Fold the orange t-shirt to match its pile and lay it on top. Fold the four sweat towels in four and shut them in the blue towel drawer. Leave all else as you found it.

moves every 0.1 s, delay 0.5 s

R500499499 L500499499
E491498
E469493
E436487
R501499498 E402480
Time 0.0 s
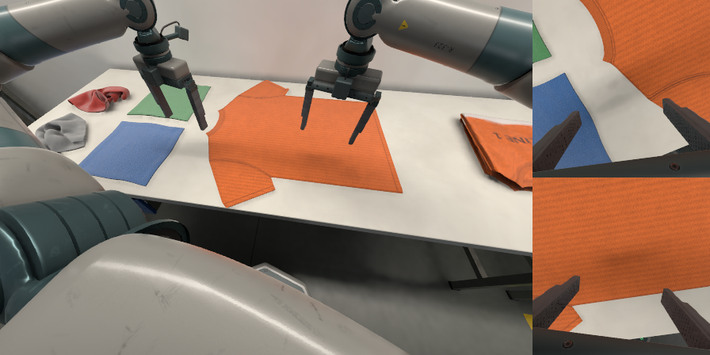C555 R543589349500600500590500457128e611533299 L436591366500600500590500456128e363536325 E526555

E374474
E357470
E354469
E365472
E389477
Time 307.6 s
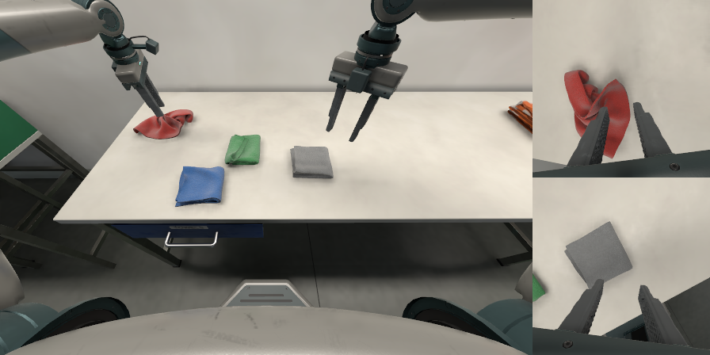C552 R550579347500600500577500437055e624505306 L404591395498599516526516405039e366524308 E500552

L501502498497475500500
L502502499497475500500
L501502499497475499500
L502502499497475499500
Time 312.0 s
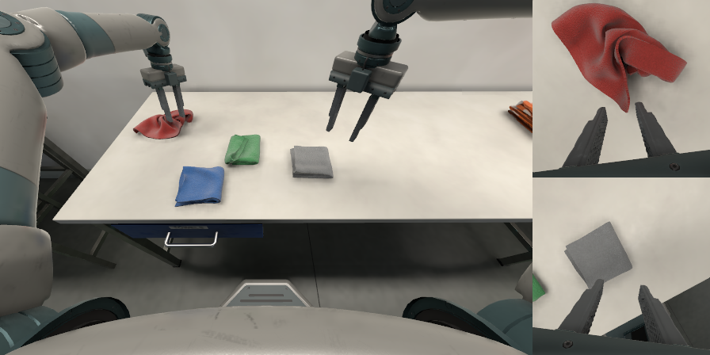C552 R550579347500600500577500437055e624505306 L410605403490599486555517581045e397527330 E500552

hold
L500508499500500500497
L499516498
L499524498
L498527498
L498528498
L499526498
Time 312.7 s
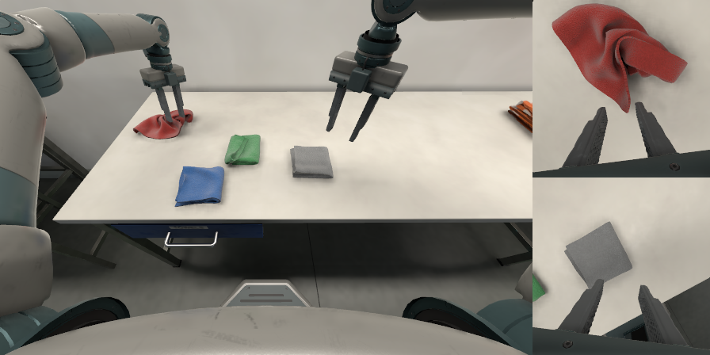C552 R550579347500600500577500437055e624505306 L410605403490599486555517581043e397527330 E500552

L499519498
hold
hold
hold
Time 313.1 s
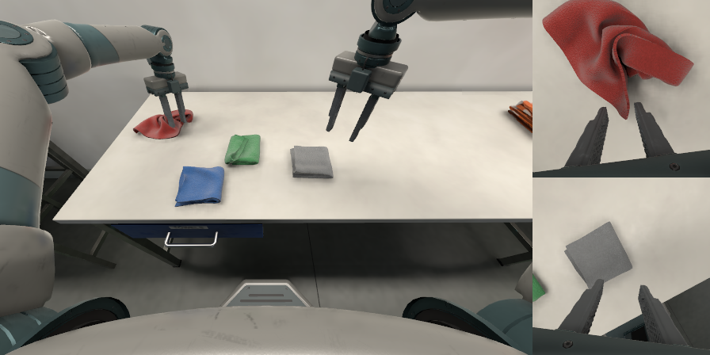C552 R550579347500600500577500437055e624505306 L410613403490598486555517581042e396532330 E500552

hold
L500499499500500500460
L500499499500500500460
L500499499500500500464
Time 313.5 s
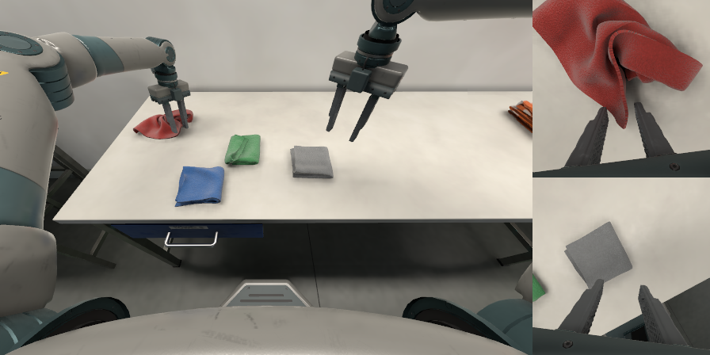C552 R550579347500600500577500437055e624505306 L410618403490598486555517581042e396534331 E500552

hold
hold
hold
hold
hold
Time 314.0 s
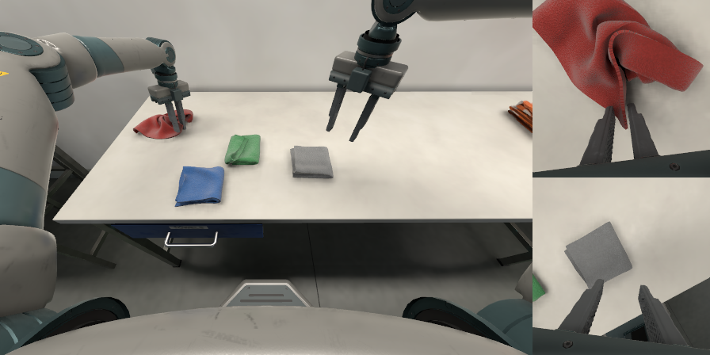C552 R550579347500600500577500437055e624505306 L409618403490598486555517581003e396535331 E500552

L498491498501501499500
L495482497502503498500
L491470497503504497500e489483491
L489461496504506497500
R500499498 L487454495505508496500
L487450494505510496500
L486447493505513496500
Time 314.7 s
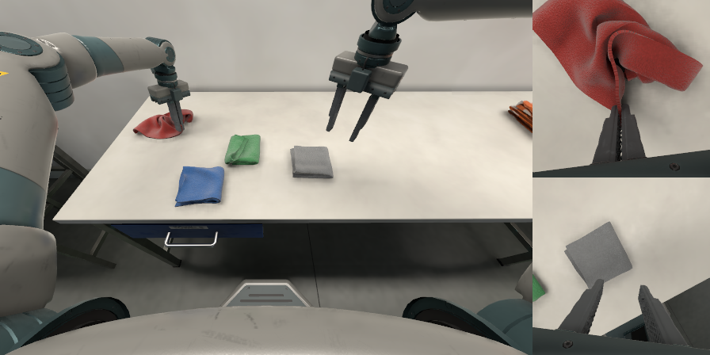C552 R550579347500600500577500437055e624505306 L409617403491599487556516581003e394534330 E500552

L486446492505516497500e482475480
L487446491506518498500
L487446491506519498500
L488447490506520499500
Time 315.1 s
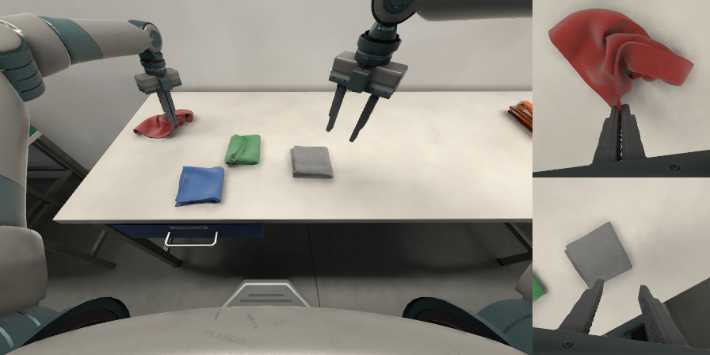C552 R550579347500600500577500437055e624505306 L405604402493599492563510577003e388526325 E500552

L489448490506520499500
L491451490506520499500e487482481
L492453489505520499500e489483482
L494455489505520499500e490484483
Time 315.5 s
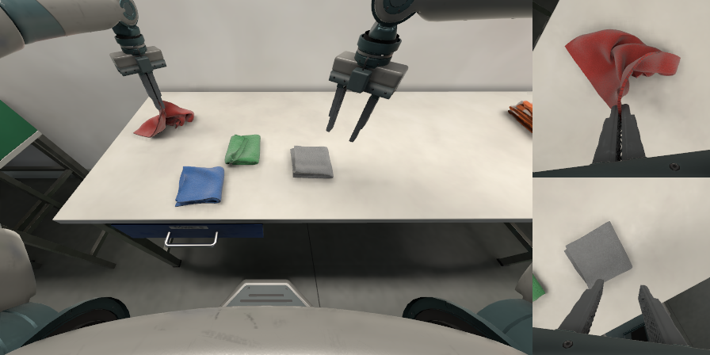C552 R550579347500600500577500437055e624505306 L401588400495600499576504565003e381518318 E500552

L496458488505520499500
L497461488504520501500
L499463487503520502500
L501464487503520503500
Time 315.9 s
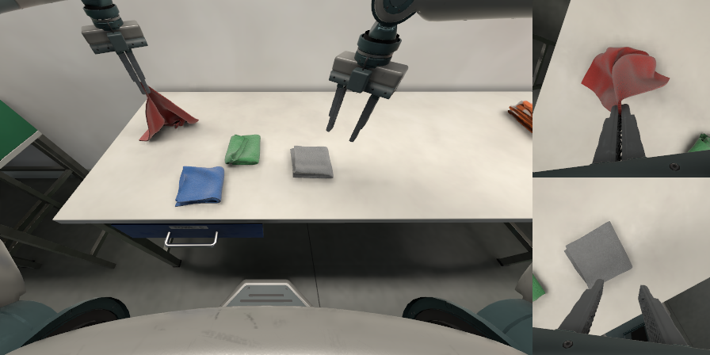C552 R550579347500600500577500437055e625505306 L398572397497600506588499548003e376512311 E500552

L503466487502520503500
L505467486502520503500
L506468486502520503500e501488491
L507470485503520503500e500488491
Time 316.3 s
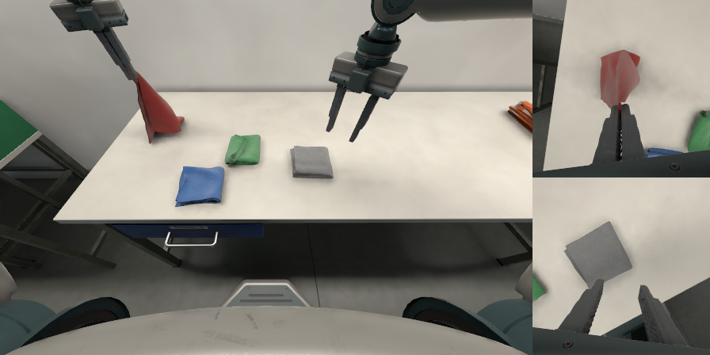C552 R550579347500600500577500437055e625505306 L396560394499599511596498528003e372508305 E500552

L508470485503521503500e500488491
L509471485503521503500
L510472485502521504500
L511473484502520504500
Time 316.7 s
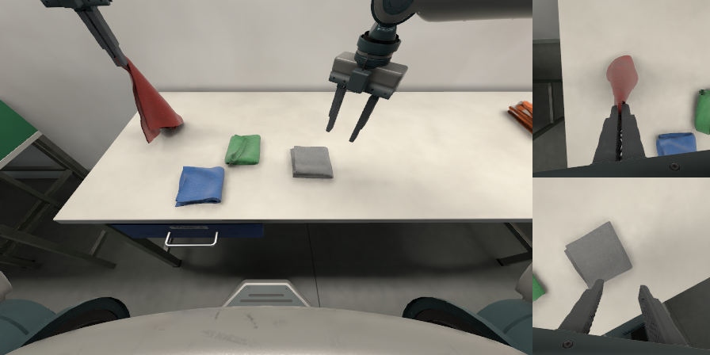C552 R550579347500600500577500437055e625505306 L397550390499599514600500507003e371504302 E500552

L512473484502520504500
L513473483502520503500
L513473483502520503500
L515473482502520503500
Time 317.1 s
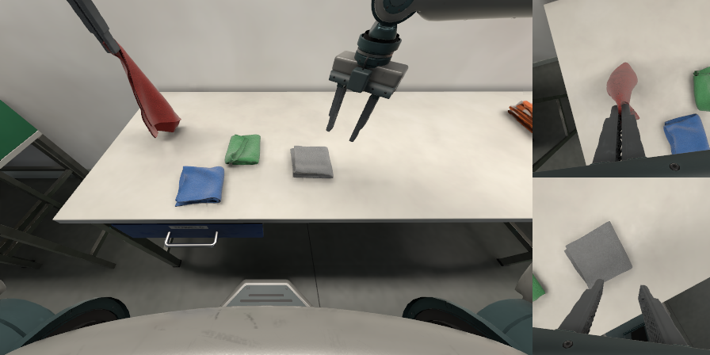C552 R550579347500600500577500437055e625505306 L400541386499598518599504484003e370500298 E500552

L517473481502521504500e504488493
L520474479501521505500
L523474478501520505500
L527475477501520505500
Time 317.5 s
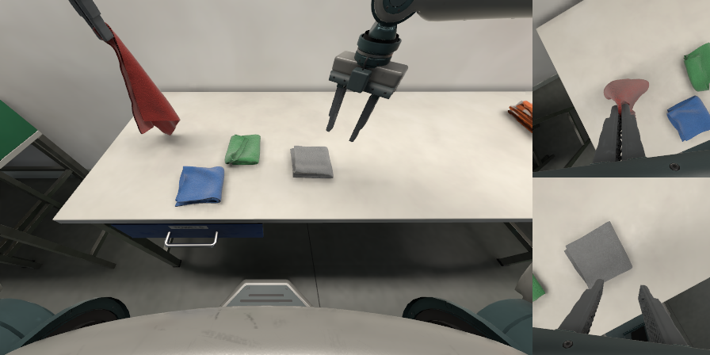C552 R550579347500600500577500437055e624505306 L404533381499598520593508464003e370498296 E500552

L530475476501520504500
L532476475501520504500
L534476474501520504500
L534478474501519505500e512485498
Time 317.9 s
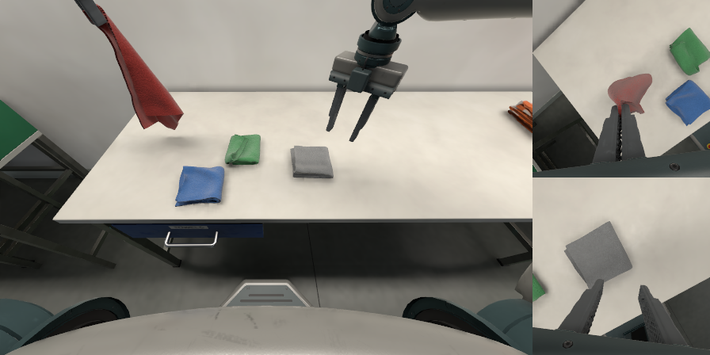C552 R550579347500600500577500437055e624505306 L409525375499598522582513445003e371494293 E500552

L533480476501518504500e512485498
L528484480500515504500
L523487484500512502500
L514491489500508501500
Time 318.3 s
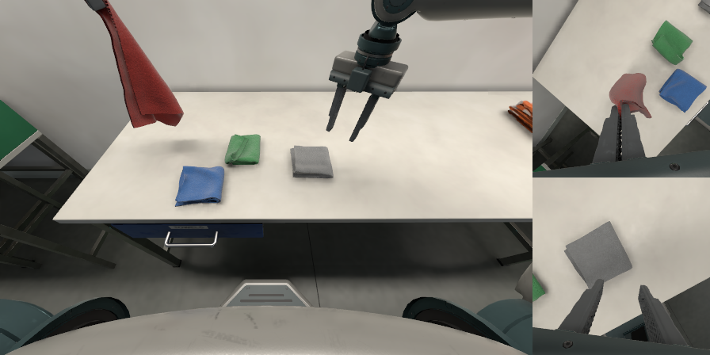C552 R550579347500600500577500437055e624505306 L419518368499597523568517429003e373490292 E500552

hold
hold
L501499498
hold
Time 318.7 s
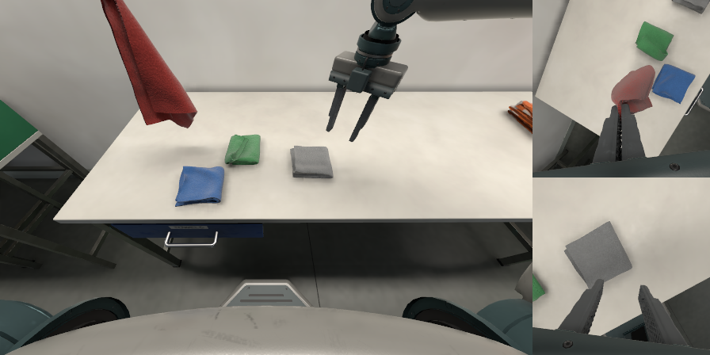C552 R550579347500600500577500437055e624505307 L428512362499597524554521418003e376486291 E500552

hold
hold
hold
hold
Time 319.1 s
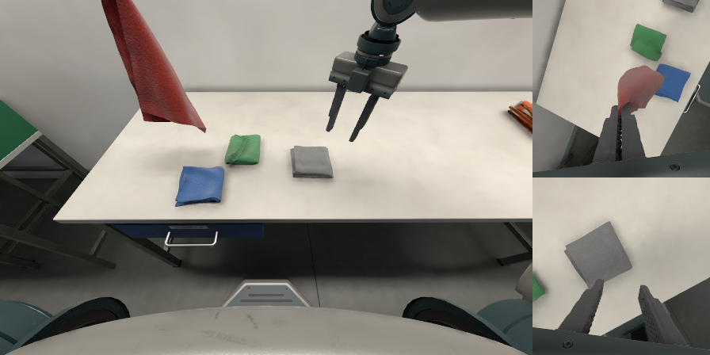C552 R550579347500600500577500437055e624505307 L429511361500597524551521417003e377485290 E500552

hold
hold
hold
hold
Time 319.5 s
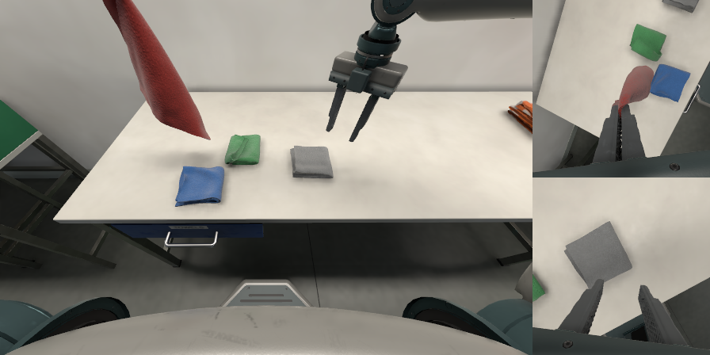C552 R550579347500600500577500437055e624505307 L430512361500597524551521417003e377485291 E500552

B500496500
B500489500
B499480500
B498471500
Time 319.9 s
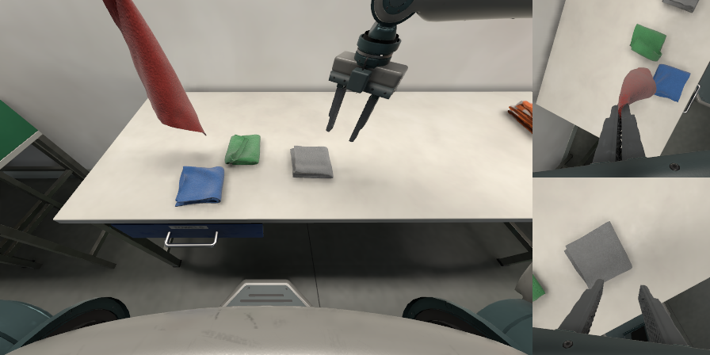C552 R550579347500600500577500437055e624505307 L430512361500597524551521417003e377485291 E500552

B498462501
B498454501
L502499498500500501500 B498447501
L501499499 B498441500
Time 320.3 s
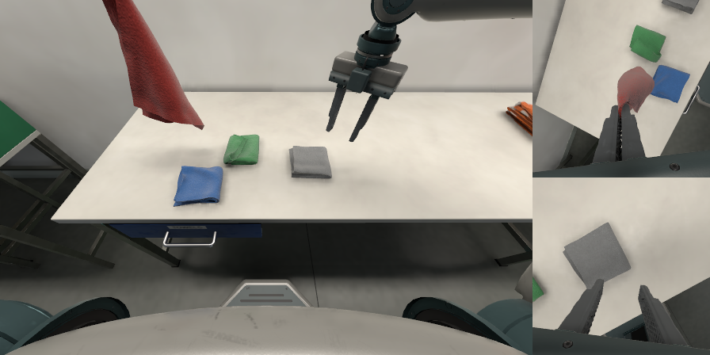C552 R550579347500600500577500437055e626505306 L430512361501597524551520417003e378486290 E500552

B498436501
B497432501
B497429501
B497427500
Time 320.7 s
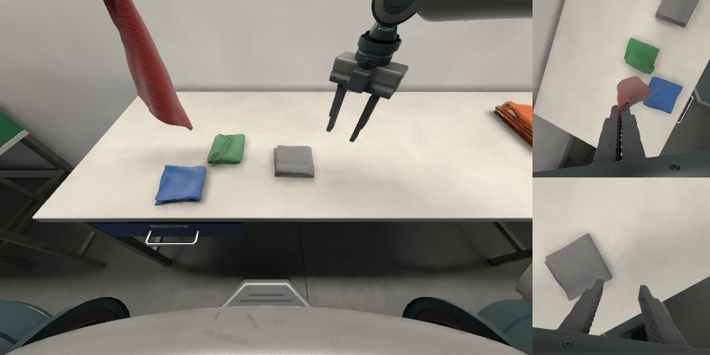C552 R550579347500600500577500437055e625505307 L430512361500597524551521417003e377485291 E500552

B497426500
B497426501
B497428501
B497430501
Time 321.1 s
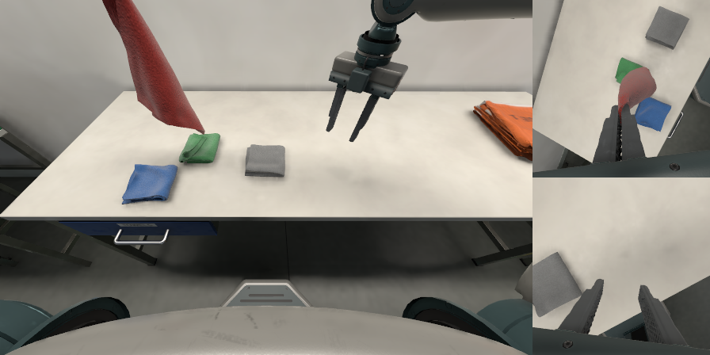C552 R550579347500600500577500437055e625505307 L430512361499597524551521417003e377485291 E500552

B497434500
B498439501
B498445500
B498451500
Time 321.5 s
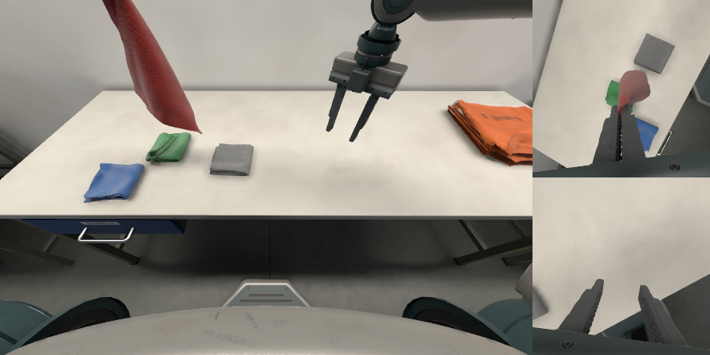C552 R550579347500600500577500437055e624505307 L430511361499597524551521417003e377485291 E500552

B498458500
B498466501
B499475501
B499484500
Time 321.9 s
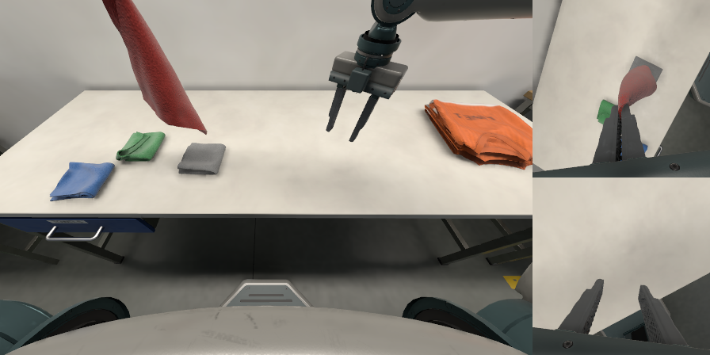C552 R550579347500600500577500437055e624505307 L430511361499597524551521417003e376485291 E500552

B500492500
hold
hold
hold
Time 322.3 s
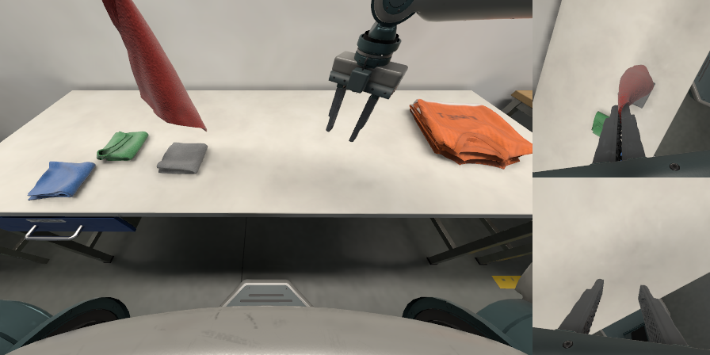C552 R550579347500600500577500437055e623505307 L429511361499597524551521417003e376485291 E500552

hold
hold
hold
hold
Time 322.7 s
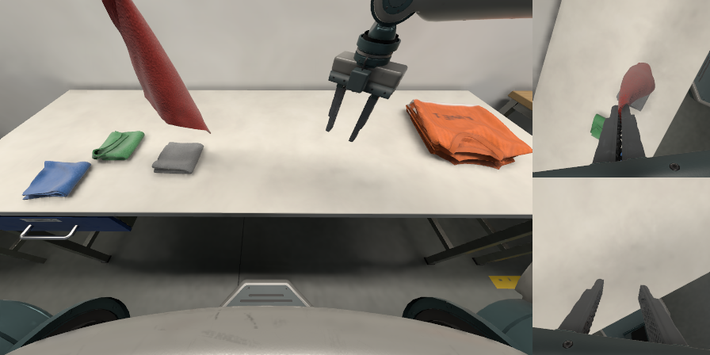C552 R550579347500600500577500437055e624505307 L429512361499597524551521417003e377485291 E500552

hold
R499498500500502502500 L502499500500497499500
R498497501500504505500 L505499502500494499500
R497496503501506508500 L508500504500490498500
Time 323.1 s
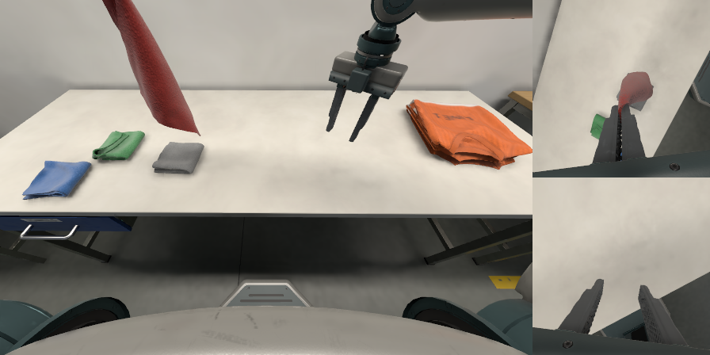C552 R550579347500600500577500437055e624505307 L430511361499597524551521417003e377485291 E500552

R496495504501508511500 L511500506500487497500
R494494505501511513500 L513500508500484496500
R492493506501512514500 L514500509500481495500
R491492507501513515500 L515501509499479495500
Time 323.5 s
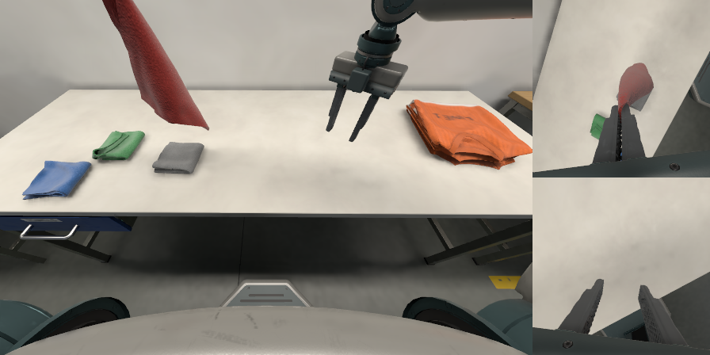C552 R550579347498600500576501436055e625506306 L430511361499597524553520418003e378485291 E500552

R490492507502513516500 L516501510499478495500
R489492507502513516500 L516501510500478495500e518493508
R488492507502513516500 L516501510500479495500e518492507
R488492507501513516500 L515501509500479495500
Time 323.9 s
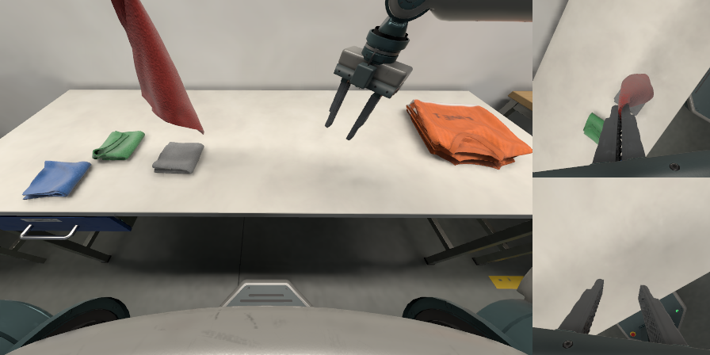C552 R548577349486599502569511428055e630509304 L433512363499597523566518427003e381484293 E500552

R488492508501513517500 L515500509500479494500
R488492508501514517500e514512489 L515501509500478494500
R487492508502514517500 L515501509500478495500
R486491507502513516500 L515502509500478495500
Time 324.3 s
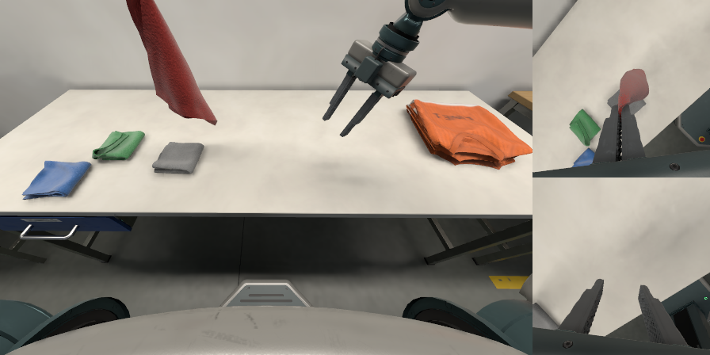C552 R544575352470595506555522420055e635513300 L438512367499598522582514444003e386482295 E500552

R486492506501513516500 L515502509500479495500
R486492507499513515500 L516502509500479495500
R486493507496514515500 L515502509500479495500
R485493506495514515500 L515502509500479495500e519495507
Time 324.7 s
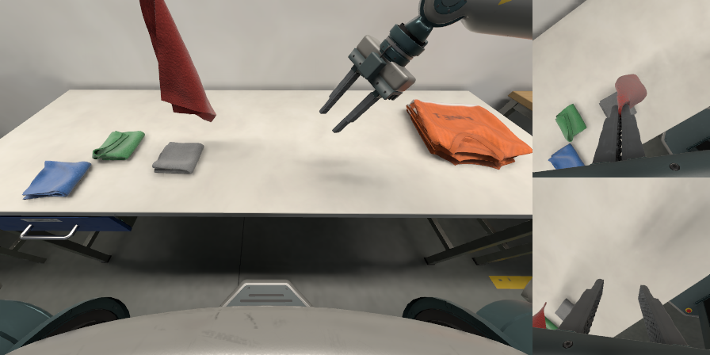C552 R541573355455589513538532413055e640517296 L443513370499598522593508465003e391480297 E500552

R484493506494514514500 L515502509500478495500
R483492506494514514500 L515501509500478495500
R483492507494514514497 L515502509501478495500
R482493507494514514500 L515502509501479495500
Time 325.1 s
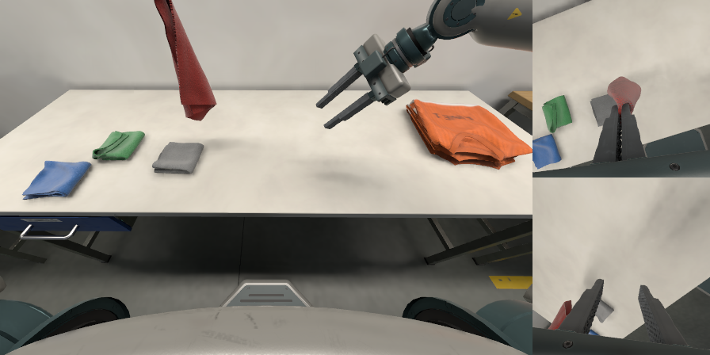C552 R536571357444580520520536409055e643520294 L448514373499598521599503487003e396479300 E500552

R481493507494514515500 L515503509501479495500
R480493507494514515500e498500503 L515503509500479495500
R480493507493514515500 L515503509500479495500
R479493508493513514500 L515503508500479495500
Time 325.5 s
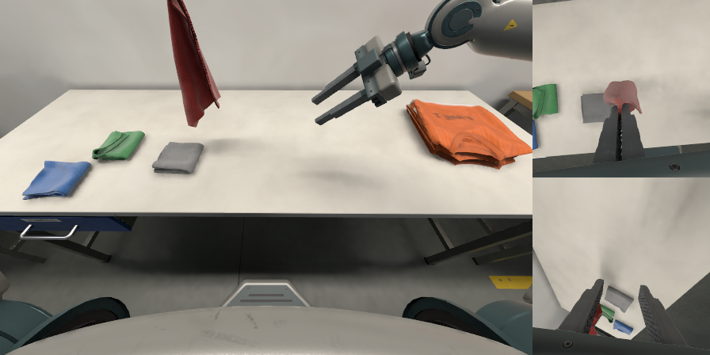C552 R531569360435572524498530405052e644522294 L454515377499598521599498513003e401477301 E500552

R479493508494513514500 L514503508500478495500e520498506
R478493508494514514500 L515504508500478495500e521498506
R477493508494514514500 L514504508501478495500
R478493507494513513500 L514503508501480496500
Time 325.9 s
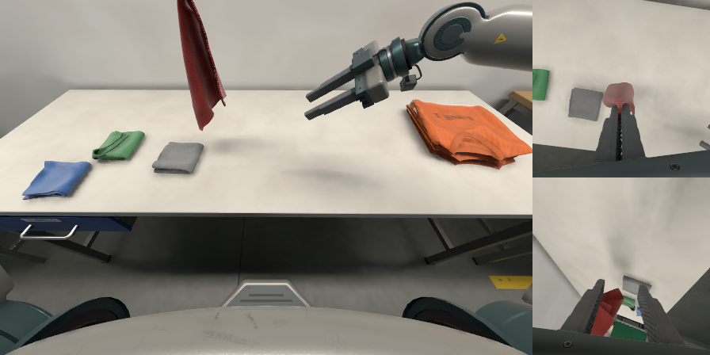C552 R526567362429564529481523404052e644522294 L458516380500598521594493532003e406477303 E500552

R479495506495512512500 L512503507501482496500
R482495505496510510500 L510503506500485496500
R486496504497508508500e489487507 L508502505500488497500
R490497501498505506500e492492505 L505501502500492498500
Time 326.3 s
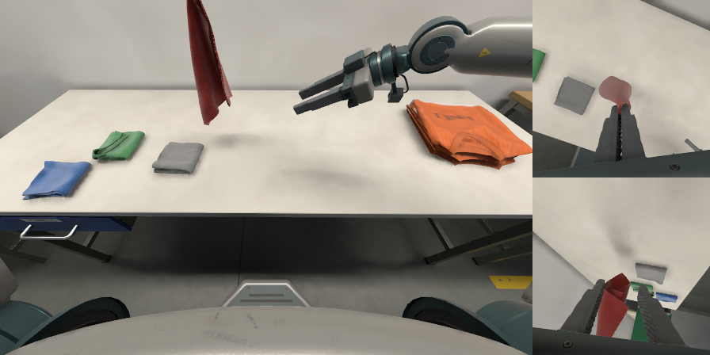C552 R519565365425555536464512407052e642520296 L463517383500598520584489553003e412476305 E500552

Re495495503
hold
hold
hold
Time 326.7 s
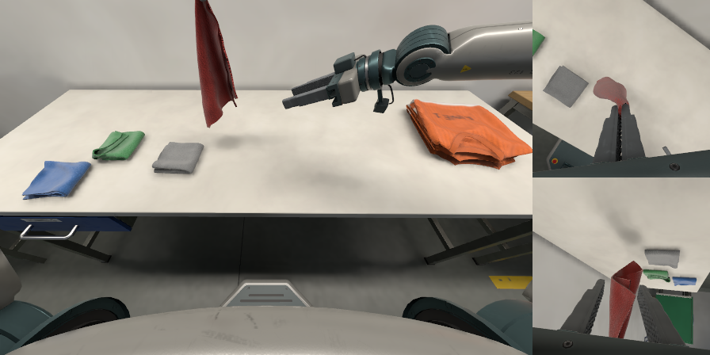C552 R514564367423548542453502412052e638515298 L466519385500598521573486567003e416476306 E500552

L499499499500499500500
hold
hold
hold
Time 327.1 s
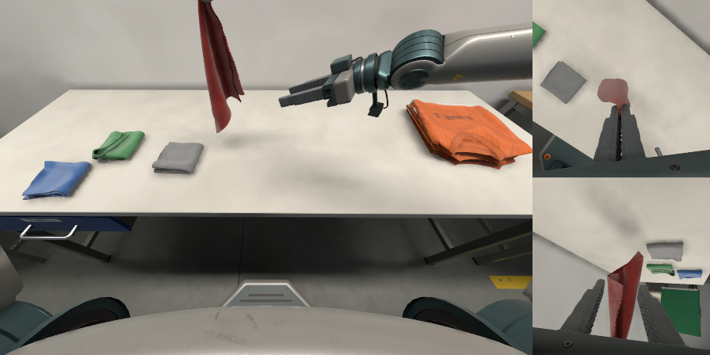C552 R513564367423546544451500413052e637514298 L467519386500598521570485570003e417476306 E500552

hold
R498499498
R497499498 L498499499
hold
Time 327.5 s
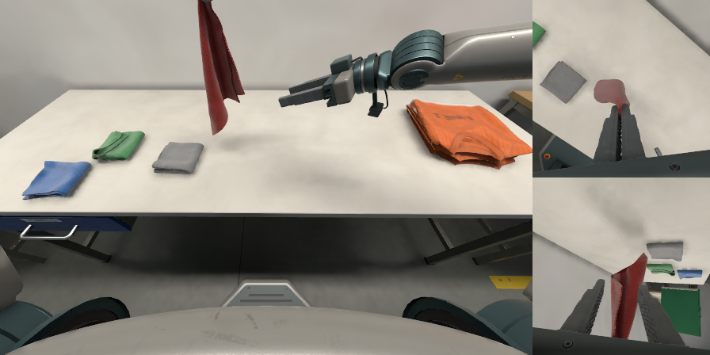C552 R513564367423546544451500413052e637514298 L467519386500598521570486570003e417476307 E500552

hold
hold
hold
L499499498
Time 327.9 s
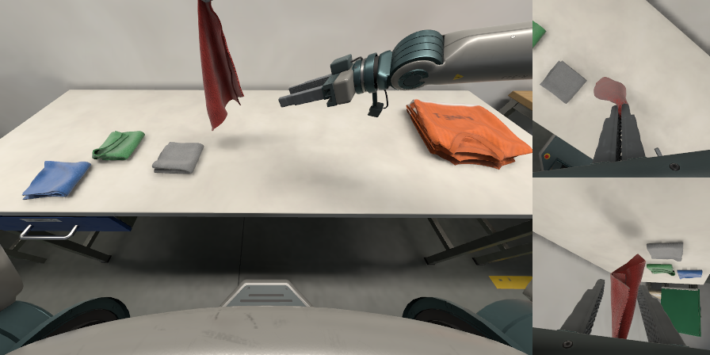C552 R512564367423546544451500413052e637514298 L467519386500598521570486570003e417476307 E500552

hold
hold
hold
hold
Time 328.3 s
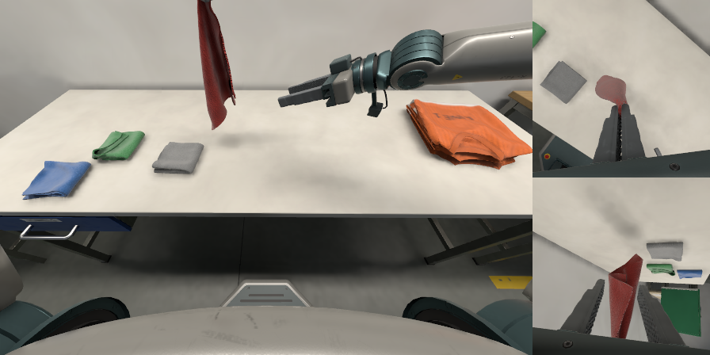C552 R512564367423546544451500413052e637514298 L467519386500598521570486570003e417476307 E500552

hold
hold
hold
hold
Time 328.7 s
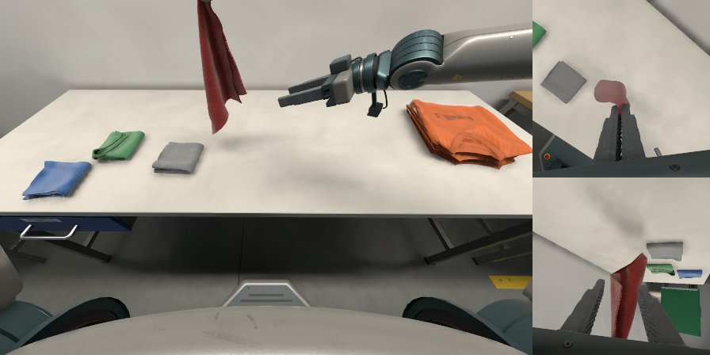C552 R512564367423546544451500413052e637514298 L467519386500598521570486570003e417476306 E500552

hold
hold
hold
hold
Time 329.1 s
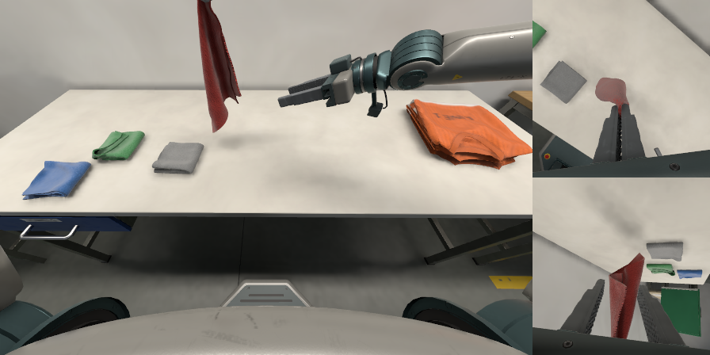C552 R512564367423546544451500413052e637514298 L467519386500598521570486570003e417476306 E500552

hold
hold
hold
hold
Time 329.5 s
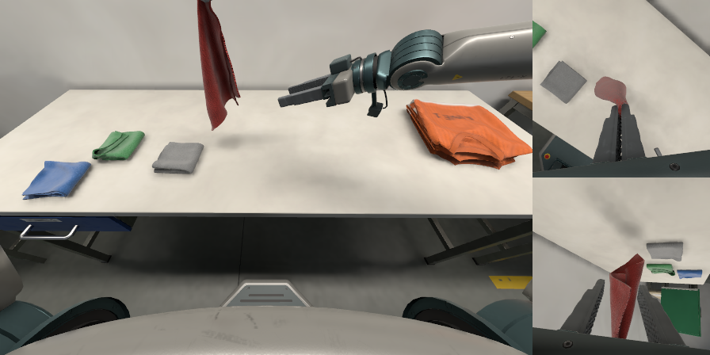C552 R512564367423546544451500413052e637514298 L467519386500598521570486570003e417476306 E500552

hold
hold
hold
hold
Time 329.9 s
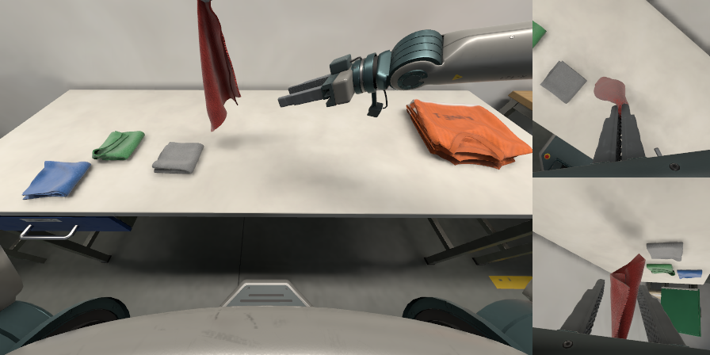C552 R512564367423546544451500413052e637514298 L467519386500598521570486570003e417476306 E500552

hold
hold
hold
hold
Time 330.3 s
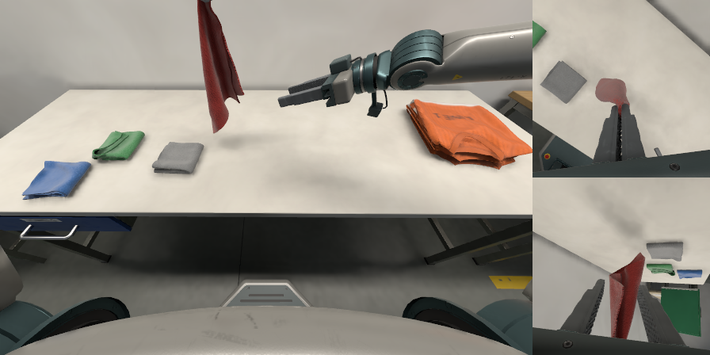C552 R512564367423546544451500413052e637514298 L467519386500598521570486570003e417476306 E500552

hold
hold
hold
hold
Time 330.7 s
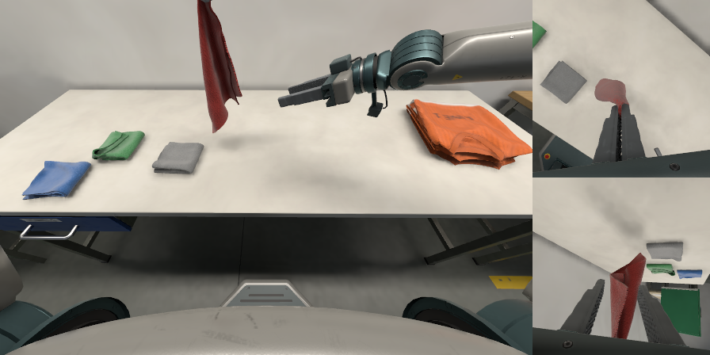C552 R512564367423546544451500413052e637514298 L467519386500598521570486570003e417476306 E500552

hold
hold
hold
hold
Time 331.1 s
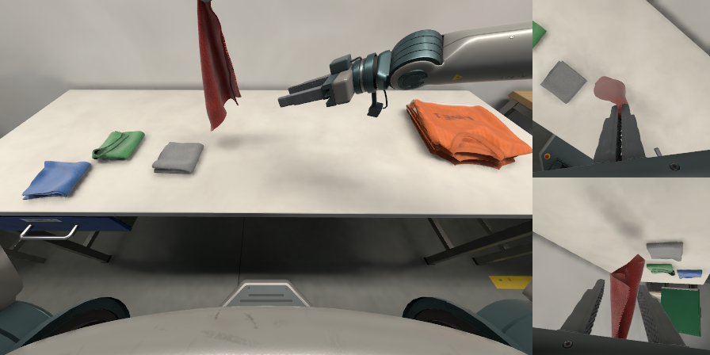C552 R512564367423546544451500413052e637514298 L467519386500598521570486570003e417476306 E500552

hold
hold
hold
hold
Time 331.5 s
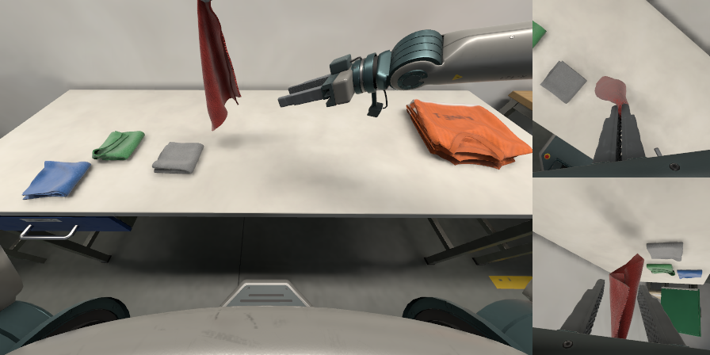C552 R512564367423546544451500413052e637514298 L467519386500598521570486570003e417476306 E500552

hold
hold
hold
hold
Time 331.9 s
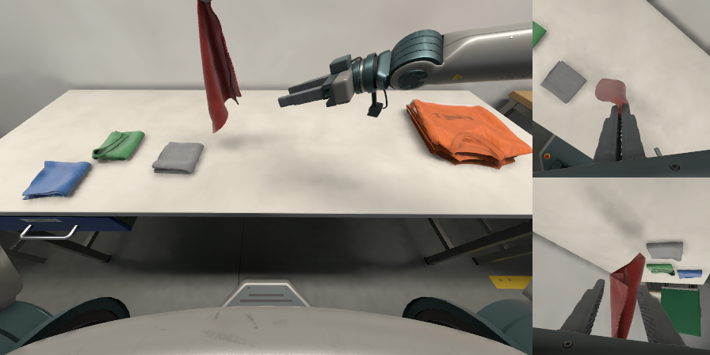C552 R512564367423546544451500413052e637514298 L467519386500598521570486570003e417476306 E500552

hold
hold
hold
hold
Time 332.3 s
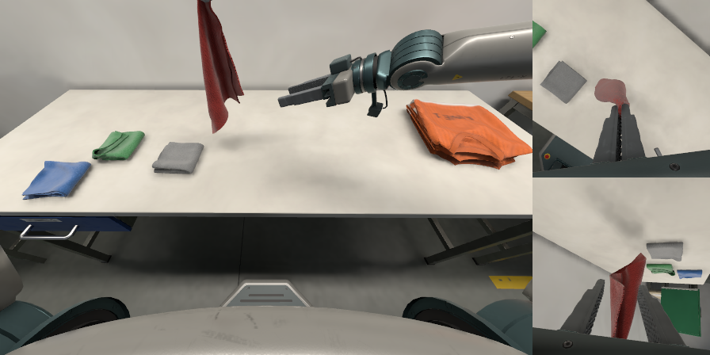C552 R512564367423546544451500413052e637514298 L467519386500598521570486570003e417476306 E500552

hold
hold
hold
hold
